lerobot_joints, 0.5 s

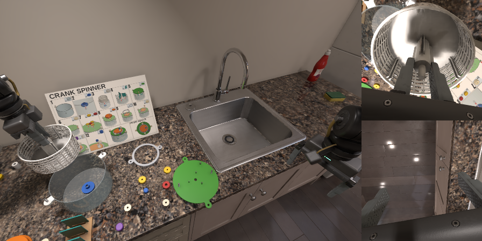R joints 120 47 -126 126 -68 9 -147, 430 -330 213, 0 0 -100, 76 65 0, 110. L joints 129 72 -127 108 -80 13 71, 436 501 244, 8 -9 -99, 81 59 1, 25. Torso joints 884. Base. Camera 132 11 675, 72 9 -69, 13 -99 0
{"right_j1.pos": 120.0, "right_j2.pos": 47.3, "right_j3.pos": -126.5, "right_j4.pos": 125.7, "right_j5.pos": -67.6, "right_j6.pos": 8.6, "right_j7.pos": -146.7, "right_grip.pos": 100, "left_j1.pos": 128.8, "left_j2.pos": 71.9, "left_j3.pos": -126.9, "left_j4.pos": 108.5, "left_j5.pos": -79.9, "left_j6.pos": 12.7, "left_j7.pos": 70.9, "left_grip.pos": 23, "t1.pos": 884.4, "forward.pos": 0.0, "left.pos": 0.0, "turn_left.pos": 0.0}

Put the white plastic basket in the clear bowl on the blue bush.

{"right_j1.pos": 120.0, "right_j2.pos": 47.3, "right_j3.pos": -126.4, "right_j4.pos": 125.9, "right_j5.pos": -67.6, "right_j6.pos": 8.5, "right_j7.pos": -146.5, "right_grip.pos": 100, "left_j1.pos": 122.4, "left_j2.pos": 70.5, "left_j3.pos": -124.5, "left_j4.pos": 126.6, "left_j5.pos": -73.6, "left_j6.pos": 8.1, "left_j7.pos": 73.8, "left_grip.pos": 0, "t1.pos": 884.7, "forward.pos": -0.2, "left.pos": 0.0, "turn_left.pos": 0.0}
